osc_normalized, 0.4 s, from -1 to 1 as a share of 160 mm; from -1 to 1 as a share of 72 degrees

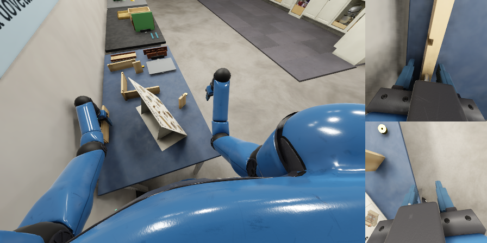R 574 -372 153, 29 -9 -95, -6 -100 7, 42. L 666 345 27, 0 0 -100, -1 -100 0, 50. Base. Camera 96 -21 741, 51 -17 -84, -31 -95 0

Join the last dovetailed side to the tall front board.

[0.000, 0.000, 0.000, 0.000, 0.000, 0.000, 0.10, 0.004, 0.002, 0.001, 0.000, 0.000, 0.000, 0.76, 0.000, 0.000, 0.000]
